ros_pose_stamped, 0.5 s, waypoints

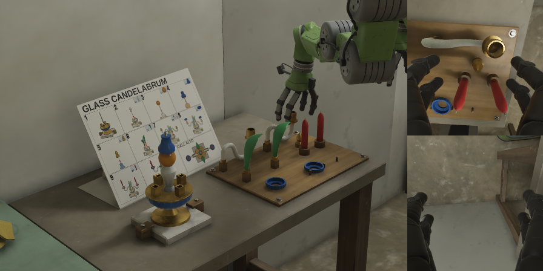R 390 -425 974, 0 0 -100, 6 100 0, 126, tips 18 -74 147, 18 74 147, -18 74 147, -18 -74 147. L 539 -95 900, 13 3 -99, 2 -100 -2, 98, tips 18 57 147, 18 -57 147, -18 -57 146, -18 57 146. Base. Camera -709 1431 1692, 68 -62 -40, -68 -73 -3
right_pose: {position: {x: 0.3897, y: -0.4255, z: 0.9745}, orientation: {x: -0.028, y: -1.000, z: -0.002, w: 0.001}}
right_gripper: {position: 0.1261}
right_thumb: {thumb_x: 0.0184, thumb_y: -0.0738, thumb_z: 0.1467}
right_index: {index_x: 0.0184, index_y: 0.0737, index_z: 0.1467}
right_middle: {middle_x: -0.0184, middle_y: 0.0737, middle_z: 0.1467}
right_ring: {ring_x: -0.0184, ring_y: -0.0737, ring_z: 0.1467}
left_pose: {position: {x: 0.5386, y: -0.0946, z: 0.9002}, orientation: {x: -0.998, y: -0.010, z: -0.067, w: 0.012}}
left_gripper: {position: 0.0976}
left_thumb: {thumb_x: 0.0184, thumb_y: 0.0569, thumb_z: 0.1470}
left_index: {index_x: 0.0184, index_y: -0.0568, index_z: 0.1469}
left_middle: {middle_x: -0.0184, middle_y: -0.0568, middle_z: 0.1464}
left_ring: {ring_x: -0.0184, ring_y: 0.0566, ring_z: 0.1464}
base: {forward: 0.0000, left: 0.0000, turn_left: 0.000}

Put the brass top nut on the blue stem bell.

right_pose: {position: {x: 0.3895, y: -0.4251, z: 0.9745}, orientation: {x: -0.028, y: -1.000, z: -0.002, w: 0.001}}
right_index: {index_x: 0.0184, index_y: 0.0736, index_z: 0.1467}
right_middle: {middle_x: -0.0184, middle_y: 0.0736, middle_z: 0.1467}
left_pose: {position: {x: 0.5403, y: -0.1011, z: 0.8684}, orientation: {x: -0.997, y: -0.041, z: -0.071, w: 0.005}}
left_gripper: {position: 0.0980}
left_thumb: {thumb_x: 0.0184, thumb_y: 0.0570, thumb_z: 0.1469}
left_index: {index_x: 0.0184, index_y: -0.0571, index_z: 0.1469}
left_middle: {middle_x: -0.0184, middle_y: -0.0570, middle_z: 0.1467}
left_ring: {ring_x: -0.0184, ring_y: 0.0569, ring_z: 0.1467}
base: {forward: -0.0001, left: -0.0001, turn_left: 0.000}
